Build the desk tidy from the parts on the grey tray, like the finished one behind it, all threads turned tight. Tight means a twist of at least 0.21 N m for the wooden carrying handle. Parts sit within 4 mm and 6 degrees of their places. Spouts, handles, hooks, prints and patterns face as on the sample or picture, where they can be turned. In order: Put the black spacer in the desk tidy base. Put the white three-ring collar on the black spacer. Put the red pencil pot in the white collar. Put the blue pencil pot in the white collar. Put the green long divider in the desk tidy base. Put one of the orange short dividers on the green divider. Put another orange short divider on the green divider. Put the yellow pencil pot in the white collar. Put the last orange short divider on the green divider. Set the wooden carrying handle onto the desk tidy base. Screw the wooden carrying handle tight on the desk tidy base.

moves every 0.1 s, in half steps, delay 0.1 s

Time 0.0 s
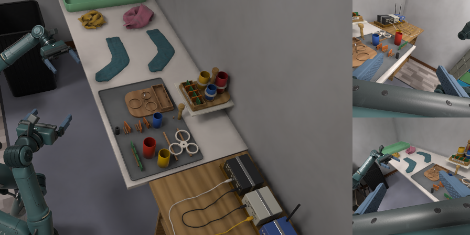C551 R422736435520527594598491482110e425785345 L408783538567523429429494430110e315803540

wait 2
L506502500500498500500
L513506502503496500500
L521508502504492499500
L531512503506490500500
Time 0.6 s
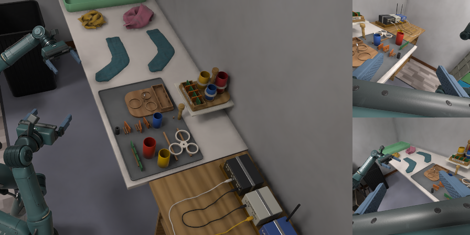C551 R422736435520527594598491482110e425785345 L410784539569524432431495428110e316803540

L538516505507488501500
L545518506510484499500
L554518506513482496500e516510496
L559518506514480494500
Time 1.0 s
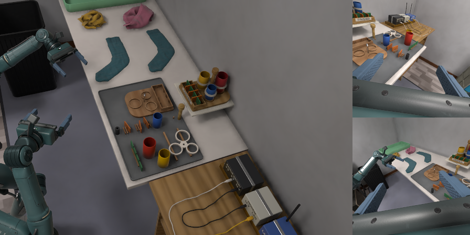C551 R422736435520527594598491482110e425785345 L419788540576528441439501421110e318804540

L564518508516478493500
L566516508518476490500
L571510506524476488500
L572502505526476483500
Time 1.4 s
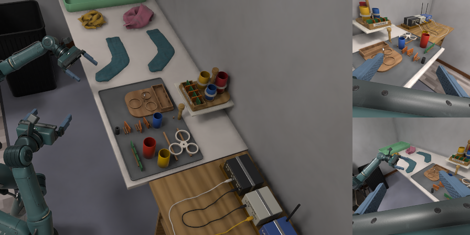C551 R422736435520527594598491482110e425785345 L431790541585529456451513414110e321805540

L574494501529476478500
L572484494530478473500e527504499
L569470485533480468500e527500502
L564456474537482461500e527500502
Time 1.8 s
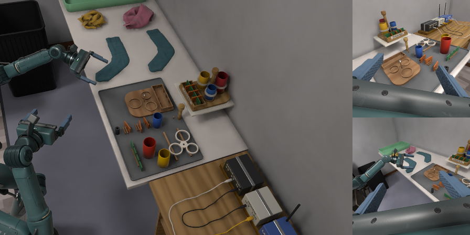C551 R422736435520527594598491482110e425785345 L447788540594522475469538413110e327806539

L557442458540486455500e530502499
L547426440540492450500e534502498
L535414418540498444500e535500499
L518406396540504438500e535498499
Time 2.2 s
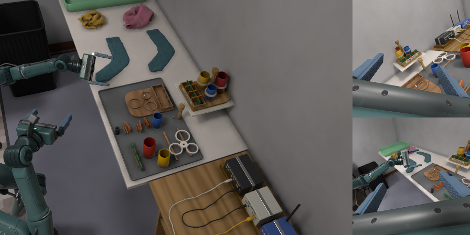C551 R422736435520527594598491482110e425785345 L458775530599494486494568427110e333806539

L496402373540512433500
L470402353540520430500
L444408334542526425500e538490502
L413416317543534421500e541490499
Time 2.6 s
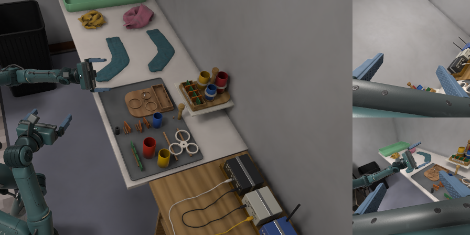C551 R422736435520527594598491482110e425785345 L454752498580450466530582451110e343805539

L382432305543544418500e547486499
L354452308546550416500e551476501
L335478317549554413500e557470503
L326504337553554414500e562464501
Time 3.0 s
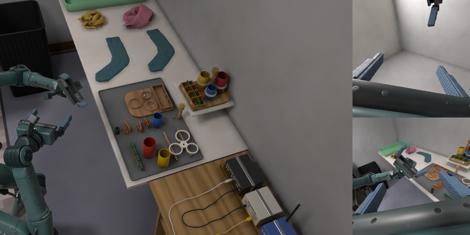C551 R422736435520527594598491482110e425785345 L430742463533434432558571460110e350803538

L330532361555552416500e565456501
L341556387557550416500e566448499
L359580414559546417500e565440498
L385600442562542420500e561436496
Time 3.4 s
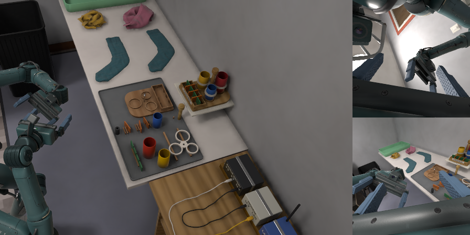C551 R422736435520527594598491482110e425785345 L393752433465473410581540456110e367792537

L410616468563540421500
L438622494563536424500
L464622515564534429500
L490618535564530431500e540422492
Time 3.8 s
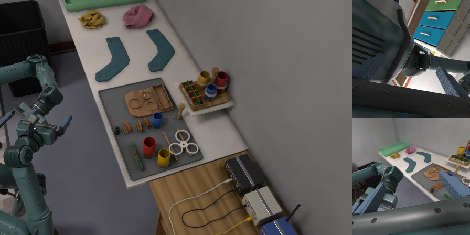C551 R422736435520527594598491482110e425785345 L379774430445529422583518448110e375782537

L512606550564526434500e533424493
L532590564563524436500e527424490
L547572571561520440500e523426489
L559554574559516445500e519428487
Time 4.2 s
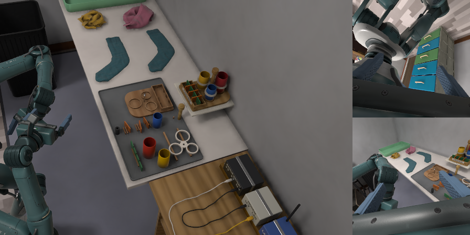C551 R422736435520527594598491482110e425785345 L384796442464585462578505437110e383763534

L564534577556512448500e513432487
L566516576551510450500e507440490
L566502573547508454500e504444487
L562490566544506459500e504448487
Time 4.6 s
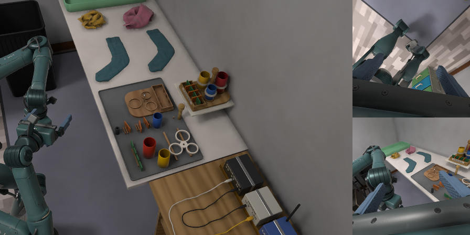C551 R422736435520527594598491482110e425785345 L397801458496600499574502433110e384751532

L557480559540504461500e503452486
L549476553536502465500e499456490
L543474547530502471500
L535474539526500475500
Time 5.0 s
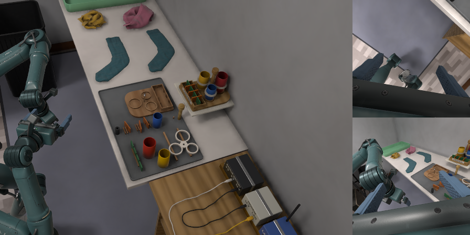C551 R422736435520527594598491482110e425785345 L408796469521595525573501432110e384742530

L529476530521500479500
L521480521517500483500
L515484516511500489500
L507490510506500494500e496486499
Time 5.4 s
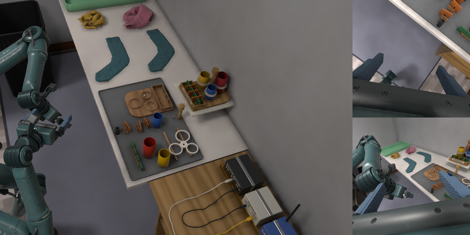C551 R422736435520527594598491482110e425785345 L413792474533587536574500432110e384738529

L504496504
hold
hold
hold
B502500501
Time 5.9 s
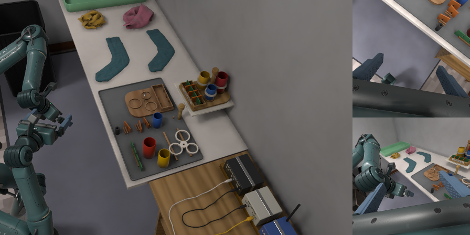C551 R422736435520527594598491482110e425785345 L413791475533587537574500432110e384737529

B509501503
B520502506
L501502501500500500500 B532502509
B542503512
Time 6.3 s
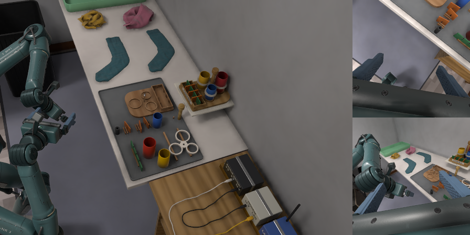C551 R427736437519527594598490483110e429785347 L417791477533587537574500433110e386737531

B551504515
B559505518
B564505520
B567506520
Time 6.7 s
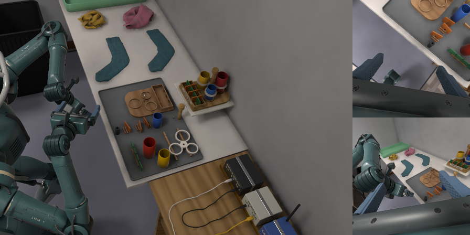C551 R447736448515527595599491487110e452785357 L436791488532587539577500437110e401737539

B569506521
B569506521
B566506520
B562506518
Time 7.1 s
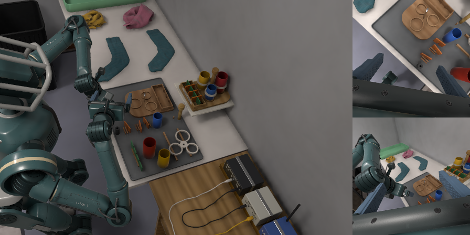C551 R476736466508527596599491494110e490785377 L462791505529587541581500442110e426737555

B556505517
B548504515
B538503512
B528502508
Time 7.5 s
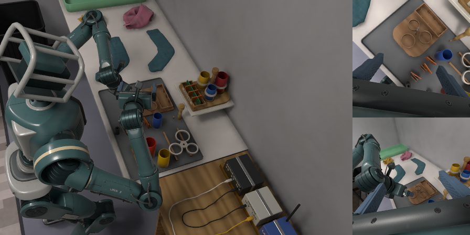C551 R494736479504527596600491499110e511785391 L478791517527587542584500446110e439737565

B517501505
hold
L499498499
hold
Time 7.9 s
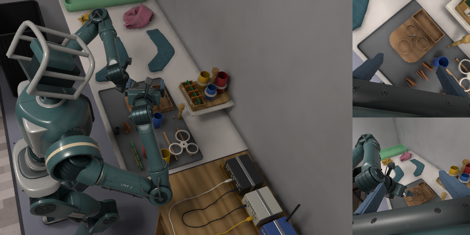C551 R497736482503527596600491500110e516785394 L481791519526587542584500446110e442737568

hold
hold
hold
hold
R513500487496502501500
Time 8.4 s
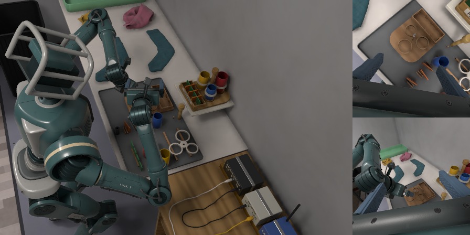C551 R497736481503527596600491499110e515785393 L481791519527587542584500446110e442737567

R527498473492506500500
R550500451484510501500
R567506434479514504500
R579514426476516507500
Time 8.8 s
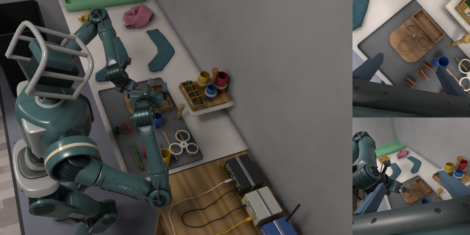C551 R502736476506533594600491496110e516782389 L481791519527587542584500446110e442737567

R579520423474514505500
R577530424474514505500
R576540426474516505500e484500452
R574548427477516505500e479506453
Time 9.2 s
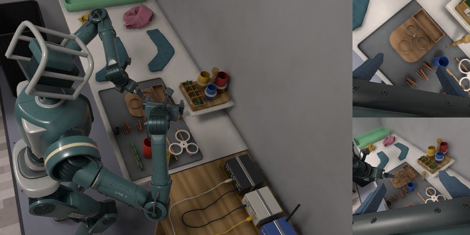C551 R520741458515551585599494486110e512779373 L481791519527587542584500446110e442737568

R573552429477514505500
R570556429477514508500
R569556430477514508500
R569556430477512508500
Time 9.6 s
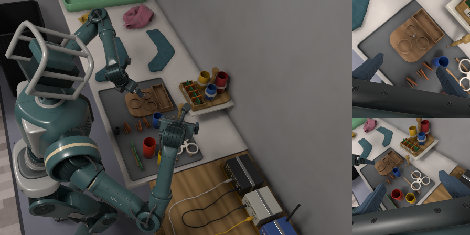C551 R535752443520565574597497477110e507780364 L481791519527587542584500446110e442737568

R569556430477512508500e478484457
R569558430476514510500e479480459
R567556429477514508500
R566556430479512510500
